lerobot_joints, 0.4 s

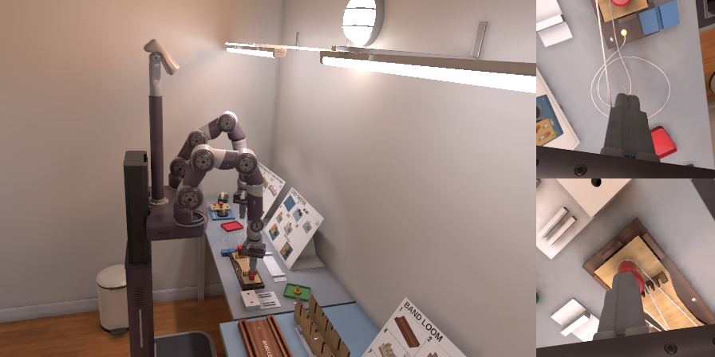R joints 8 18 63 95 -4 4 -65, 327 -229 81, 1 -1 -100, -87 49 -1, 0. L joints -15 28 16 123 2 13 76, 354 107 179, -1 0 -100, -88 47 0, 0. Torso joints 825. Base. Camera -86 -1591 992, 30 90 -32, 95 -29 7
{"right_j1.pos": 8.2, "right_j2.pos": 17.8, "right_j3.pos": 62.9, "right_j4.pos": 94.6, "right_j5.pos": -4.0, "right_j6.pos": 4.3, "right_j7.pos": -64.6, "right_grip.pos": 0, "left_j1.pos": -15.2, "left_j2.pos": 28.4, "left_j3.pos": 15.5, "left_j4.pos": 123.0, "left_j5.pos": 1.5, "left_j6.pos": 13.3, "left_j7.pos": 75.6, "left_grip.pos": 0, "t1.pos": 825.4, "forward.pos": 0.0, "left.pos": 0.0, "turn_left.pos": 0.0}

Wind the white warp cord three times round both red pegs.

{"right_j1.pos": 8.1, "right_j2.pos": 19.4, "right_j3.pos": 62.1, "right_j4.pos": 94.7, "right_j5.pos": -0.5, "right_j6.pos": 3.6, "right_j7.pos": -68.0, "right_grip.pos": 0, "left_j1.pos": 0.1, "left_j2.pos": 22.8, "left_j3.pos": 12.5, "left_j4.pos": 123.9, "left_j5.pos": -0.4, "left_j6.pos": 20.9, "left_j7.pos": 53.7, "left_grip.pos": 0, "t1.pos": 824.8, "forward.pos": 0.1, "left.pos": 0.0, "turn_left.pos": 0.0}
